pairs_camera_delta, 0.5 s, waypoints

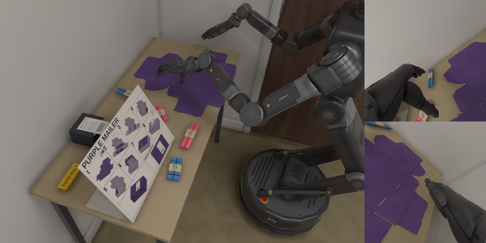R 215 -450 1683, -1 70 72, -96 -20 18, 28, tips 56 104 75, 26 141 101, 4 153 102, -18 144 97, -40 123 85. L -52 -204 1386, -36 56 74, 87 48 6, 96, tips 15 12 123, 21 -106 124, 4 -106 125, -13 -107 122, -28 -104 102. Base. Camera 1769, 1 -70 -71

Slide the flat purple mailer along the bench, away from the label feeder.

R: position x=-7 y=+16 z=+19 grip=+1 index index_x=+1 index_y=+3 index_z=-4 middle middle_x=+0 middle_y=+0 middle_z=+0 ring ring_x=+0 ring_y=+0 ring_z=+0 little little_x=+0 little_y=+0 little_z=+0 | L: position x=-4 y=+16 z=+18 grip=-16 thumb thumb_x=+0 thumb_y=-13 thumb_z=+1 index index_x=+0 index_y=+14 index_z=+1 middle middle_x=+0 middle_y=+13 middle_z=+0 ring ring_x=+0 ring_y=+14 ring_z=+0 little little_x=+0 little_y=+9 little_z=+5 | base forward=+0 left=+0 turn_left=+0.0
